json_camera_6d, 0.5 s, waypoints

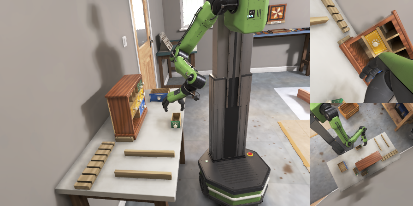R 105 34 1131, 5 67 74, -100 -1 8, 69, tips 15 5 124, 21 89 125, 4 89 125, -12 89 121. Base. Camera 663, -11 -90 -42
{"arm": {"position": [0.105, 0.034, 1.131], "rotation": [-0.057, 0.740, -0.670, -0.997, -0.009, 0.076], "gripper": 0.069, "thumb": [0.015, 0.005, 0.124], "index": [0.021, 0.089, 0.125], "middle": [0.004, 0.089, 0.125], "ring": [-0.012, 0.089, 0.121]}, "base": [0.000, 0.000, 0.000]}

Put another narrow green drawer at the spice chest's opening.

{"arm": {"position": [0.116, 0.096, 1.194], "rotation": [-0.111, 0.780, -0.616, -0.985, -0.006, 0.170], "gripper": 0.069, "thumb": [0.015, 0.005, 0.124], "index": [0.021, 0.089, 0.125], "middle": [0.004, 0.090, 0.125], "ring": [-0.012, 0.089, 0.121]}, "base": [0.000, 0.000, -0.002]}
